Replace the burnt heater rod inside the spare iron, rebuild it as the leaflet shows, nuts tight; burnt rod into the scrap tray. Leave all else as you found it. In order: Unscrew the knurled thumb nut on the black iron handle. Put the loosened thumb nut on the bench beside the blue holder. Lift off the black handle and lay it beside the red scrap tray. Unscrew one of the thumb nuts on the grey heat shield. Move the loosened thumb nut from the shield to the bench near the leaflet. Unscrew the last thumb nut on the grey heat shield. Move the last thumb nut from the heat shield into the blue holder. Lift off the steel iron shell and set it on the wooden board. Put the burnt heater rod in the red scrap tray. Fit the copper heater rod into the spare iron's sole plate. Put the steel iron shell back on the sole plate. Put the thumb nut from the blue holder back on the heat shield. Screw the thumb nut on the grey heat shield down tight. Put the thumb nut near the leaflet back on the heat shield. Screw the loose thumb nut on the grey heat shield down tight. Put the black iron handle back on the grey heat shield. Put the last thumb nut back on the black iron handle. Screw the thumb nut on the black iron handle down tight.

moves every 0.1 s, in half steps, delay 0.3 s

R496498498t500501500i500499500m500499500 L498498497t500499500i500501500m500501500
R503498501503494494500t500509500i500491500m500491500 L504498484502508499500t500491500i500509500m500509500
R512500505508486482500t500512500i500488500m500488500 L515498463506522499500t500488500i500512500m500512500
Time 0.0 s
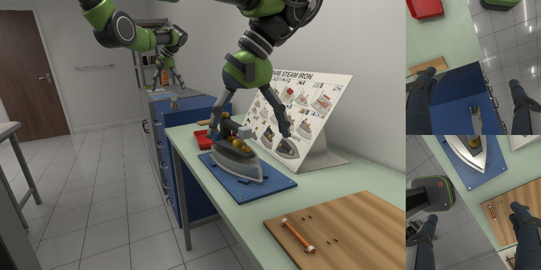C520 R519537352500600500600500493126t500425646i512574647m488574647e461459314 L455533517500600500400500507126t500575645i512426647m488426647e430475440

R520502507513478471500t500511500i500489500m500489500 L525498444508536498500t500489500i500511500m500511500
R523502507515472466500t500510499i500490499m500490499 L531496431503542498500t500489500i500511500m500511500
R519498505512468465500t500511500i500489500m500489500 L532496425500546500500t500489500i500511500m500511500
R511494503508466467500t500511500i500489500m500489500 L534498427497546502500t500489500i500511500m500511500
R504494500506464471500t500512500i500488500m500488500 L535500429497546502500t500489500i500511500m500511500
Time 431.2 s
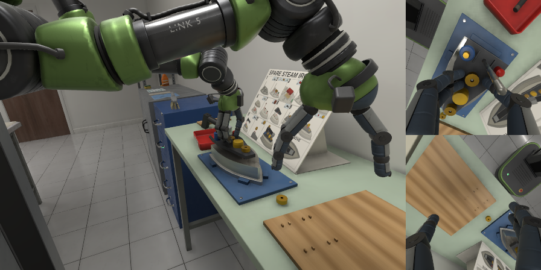C520 R543542324500600500406500534126t500427645i512571647m488572647e441494316 L518562411500600500569500573031t500524645i512476647m488476647e422490413

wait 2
Lt500496500i500505500m500505500
hold
Lt500496500i500505500m500505500
Lt500496500i500505500m500505500
Lt500496501i500505500m500502500
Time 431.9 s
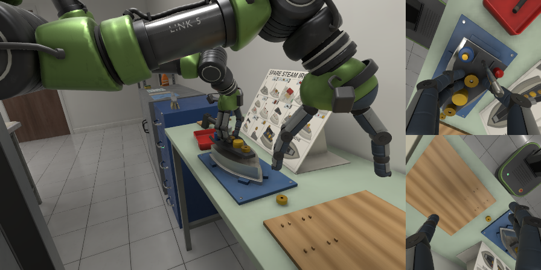C520 R543542324500600500406500534126t500427645i512571647m488572647e441494316 L517562411500600500569500573029t500523645i512477647m488477647e421490414

Lt500496501i500501500m500500499
Lt500500499i500501499m500502499
Lt500487494i500512496m500513496
Lt500474485i500523490m500524490
Lt500466478i500530485m500531485
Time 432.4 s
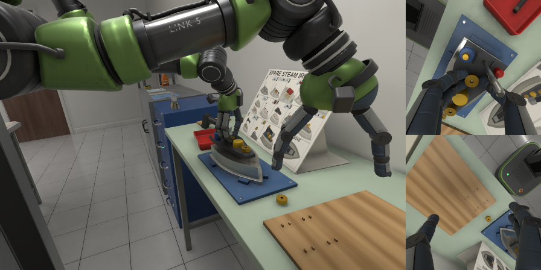C520 R543542324500600500406500534126t500427645i512571647m488572647e441494316 L517562411500600500569500573019t500518646i512482647m488481647e421490414

L498496501502508499500t500467480i500528486
L499496498502522499500i500526487
L501496497501536497500i500521490m500531485
L501496497499546498500
L499496498499550498500
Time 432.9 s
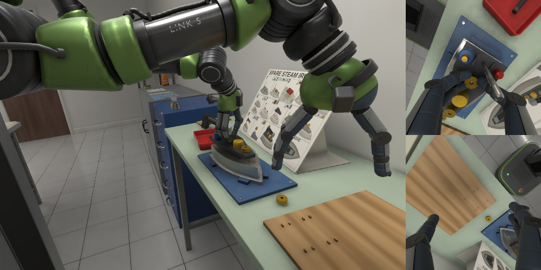C520 R543542324500600500406500534126t500427645i512571647m488572647e442494316 L517562412499600500570500571012t500515643i512488645m488482646e421490414

L498496497500550500500
L498496497502542499500
Lt500469482i500524488
L496498500
L496500500500506500500t500470482i500526486m500529485
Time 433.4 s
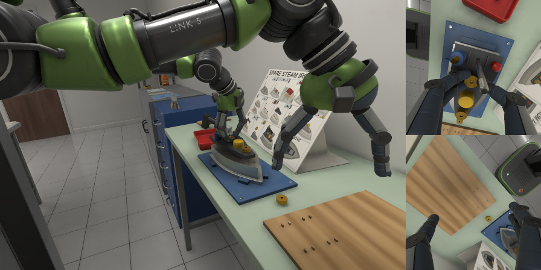C520 R543542324500600500406500534126t500427645i512571647m488572647e441494316 L518562411500600500589500546012t500515643i512487646m488484646e418491415

L497502502t500476486m500527486
hold
hold
L497502502499510503500
L497504502499520503500
L497504502499528503500
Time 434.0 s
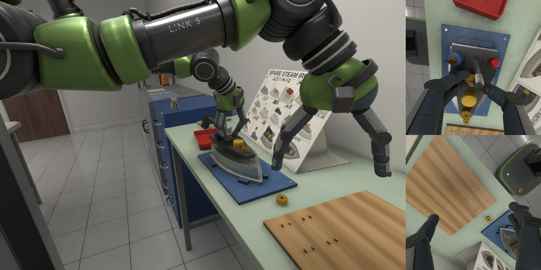C520 R543542324500600500406500534126t500427645i512571647m488572647e442494316 L518561411501600501592499539006t500509640i512486646m488485646e416492415

L497504502499530503500
L497504502498524501500
hold
Lt500475484i500524488
hold
